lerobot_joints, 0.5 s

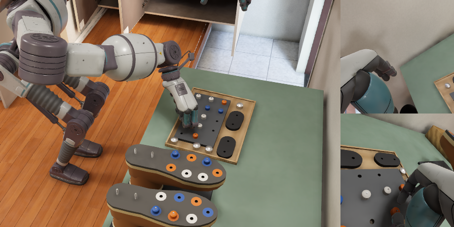R joints -24 126 48 122 61 -82 120, 701 -319 30, 1 0 -100, 65 -76 0, 9, tips 24 37 134, 26 79 135, 9 54 92. L joints 142 27 -75 100 71 -98 70, 760 -24 346, 0 0 -100, -100 0 0, 119, tips 22 14 152, 30 -130 154, 6 -130 154. Torso joints 271. Base. Camera 921 -1332 1052, -19 70 -69, 97 26 0
{"right_j1.pos": -24.1, "right_j2.pos": 126.3, "right_j3.pos": 47.8, "right_j4.pos": 121.9, "right_j5.pos": 60.8, "right_j6.pos": -82.4, "right_j7.pos": 120.2, "right_grip.pos": 8, "right_thumb_x.pos": 23.8, "right_thumb_y.pos": 37.4, "right_thumb_z.pos": 133.5, "right_index_x.pos": 26.0, "right_index_y.pos": 79.2, "right_index_z.pos": 135.1, "right_middle_x.pos": 8.7, "right_middle_y.pos": 54.4, "right_middle_z.pos": 92.4, "left_j1.pos": 141.6, "left_j2.pos": 26.9, "left_j3.pos": -75.4, "left_j4.pos": 100.5, "left_j5.pos": 71.5, "left_j6.pos": -97.5, "left_j7.pos": 69.8, "left_grip.pos": 100, "left_thumb_x.pos": 21.5, "left_thumb_y.pos": 13.6, "left_thumb_z.pos": 151.9, "left_index_x.pos": 29.9, "left_index_y.pos": -129.6, "left_index_z.pos": 153.6, "left_middle_x.pos": 5.8, "left_middle_y.pos": -130.2, "left_middle_z.pos": 154.5, "t1.pos": 270.8, "forward.pos": 0.0, "left.pos": 0.0, "turn_left.pos": 0.0}

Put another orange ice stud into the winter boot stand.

{"right_j1.pos": -25.2, "right_j2.pos": 126.6, "right_j3.pos": 47.3, "right_j4.pos": 121.6, "right_j5.pos": 59.7, "right_j6.pos": -81.6, "right_j7.pos": 121.2, "right_grip.pos": 3, "right_thumb_x.pos": 23.7, "right_thumb_y.pos": 40.0, "right_thumb_z.pos": 132.3, "right_index_x.pos": 26.5, "right_index_y.pos": 74.0, "right_index_z.pos": 134.3, "right_middle_x.pos": 8.7, "right_middle_y.pos": 54.2, "right_middle_z.pos": 92.4, "left_j1.pos": 141.6, "left_j2.pos": 26.9, "left_j3.pos": -75.4, "left_j4.pos": 100.4, "left_j5.pos": 71.5, "left_j6.pos": -97.5, "left_j7.pos": 69.8, "left_grip.pos": 100, "left_thumb_x.pos": 21.5, "left_thumb_y.pos": 13.6, "left_thumb_z.pos": 151.9, "left_index_x.pos": 29.9, "left_index_y.pos": -129.6, "left_index_z.pos": 153.6, "left_middle_x.pos": 5.8, "left_middle_y.pos": -130.2, "left_middle_z.pos": 154.5, "t1.pos": 270.8, "forward.pos": 0.1, "left.pos": -0.1, "turn_left.pos": 0.0}
